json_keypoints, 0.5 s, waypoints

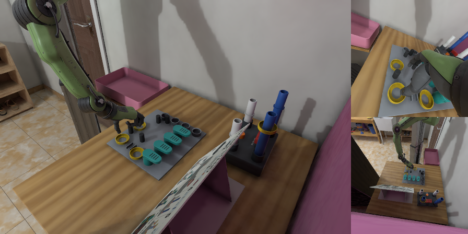R 81 -444 74, 5 14 -99, 98 17 8, 71, tips 15 4 124, 24 90 125, 7 90 125, -10 40 66. Base. Camera 13 -1159 662, 28 74 -61, 94 -35 0
{"arm": {"points": [74.9, -461.4, 193.0, 36.2, -451.7, 71.0, 125.9, -436.6, 77.8], "thumb": [15.3, 3.7, 124.3], "index": [23.8, 89.9, 125.2], "middle": [6.6, 90.1, 125.4], "ring": [-10.0, 40.0, 66.2]}, "base": [0.0, 0.0, 0.000]}

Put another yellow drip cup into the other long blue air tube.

{"arm": {"points": [42.6, -461.0, 174.3, 2.1, -446.3, 53.5, 92.4, -440.9, 57.8], "thumb": [15.1, 4.2, 124.4], "index": [23.8, 90.4, 125.1], "middle": [6.6, 89.9, 125.4], "ring": [-9.9, 40.0, 65.5]}, "base": [-0.1, 0.0, 0.000]}
